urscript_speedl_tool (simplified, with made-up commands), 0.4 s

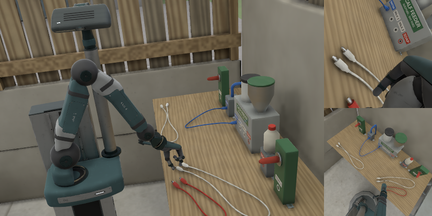R -26 867 1248, 14 97 -20, 81 0 58, 13, tips 15 27 124, 15 67 125, 6 43 74. Base. Camera 1780, -5 42 91, 99 11 0

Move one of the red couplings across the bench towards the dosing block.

speedl(in_tool([0.007, -0.002, 0.032, 0.00, 0.00, 0.00]), a=5)
rq_move(221)
set_thumb([0.000, 0.000, 0.000])
set_index([0.000, 0.000, 0.000])
set_middle([0.000, 0.000, 0.000])
set_base([0.000, 0.000, 0.000])
